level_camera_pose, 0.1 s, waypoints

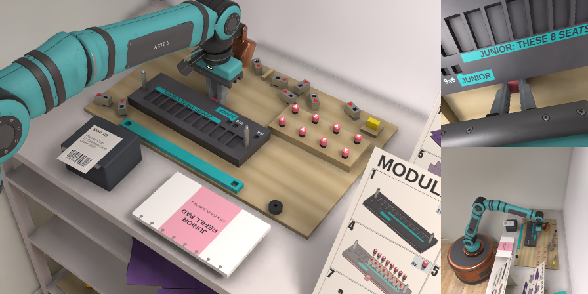R -15 970 1115, 0 100 0, -78 0 63, 16. Camera 1820, -1 71 70, 100 1 0
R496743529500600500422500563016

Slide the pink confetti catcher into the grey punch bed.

R496742529500600500422500562028
